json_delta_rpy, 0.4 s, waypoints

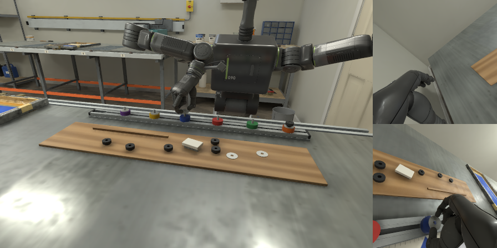R 470 -199 42, 0 0 -100, 82 -57 0, 14, tips 16 26 107, 17 66 108, 6 44 64, -10 43 57, -22 41 52. L 504 383 333, 0 0 -100, -100 0 0, 96, tips 15 12 123, 21 -106 124, 4 -106 125, -13 -107 122, -28 -104 102. Base. Camera 1186 -51 337, -89 -17 -42, -20 98 2

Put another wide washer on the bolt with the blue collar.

{"right": {"position": {"x": 1.0, "y": 1.7, "z": -10.5}, "grip": 0.00, "thumb": {"thumb_x": -0.8, "thumb_y": 4.4, "thumb_z": -2.7}, "index": {"index_x": 1.4, "index_y": -7.4, "index_z": -3.5}, "middle": {"middle_x": 0.0, "middle_y": 0.0, "middle_z": -0.1}, "ring": {"ring_x": -0.1, "ring_y": 0.1, "ring_z": -0.1}, "little": {"little_x": 0.2, "little_y": 0.0, "little_z": -0.1}}, "left": {"rotation": {"roll": 0.2, "pitch": 0.0, "yaw": 0.0}}, "base": {"forward": 0.2, "left": 0.2, "turn_left": 0.0}}
